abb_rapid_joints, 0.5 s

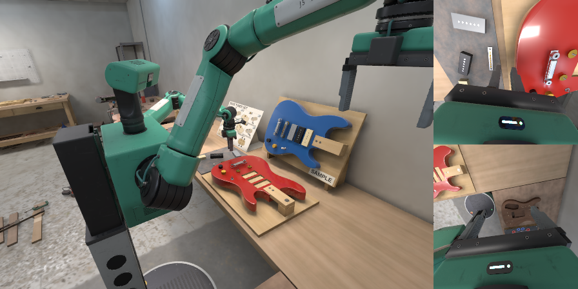R joints 146 -7 93 78 -145 -104 -77, 386 -568 543, 0 0 -100, 0 -100 0, 110. L joints 105 44 -108 106 -82 80 -136, 569 210 122, 1 -1 -100, -27 -96 1, 22. Torso joints 626. Base. Camera -19 -737 655, 42 81 -41, 87 -49 -6
T_ROB_R: MoveAbsJ [146.4,-6.6,92.8,78.3,-144.9,-103.6,-77.3], vmax, fine, tool0;
T_ROB_R: g_MoveTo 110.0;
T_ROB_L: MoveAbsJ [105.1,44.3,-107.5,106.1,-81.6,79.8,-136.4], vmax, fine, tool0;
T_ROB_L: g_MoveTo 22.3;
Set_torso [625.5];
Set_base [0.0,0.0,0.0];

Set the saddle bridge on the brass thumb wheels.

T_ROB_R: MoveAbsJ [146.4,-6.6,92.8,78.2,-144.9,-103.7,-77.2], vmax, fine, tool0;
T_ROB_L: MoveAbsJ [104.5,50.8,-110.5,107.8,-84.2,78.0,-135.3], vmax, fine, tool0;
Set_base [0.1,-0.1,0.0];
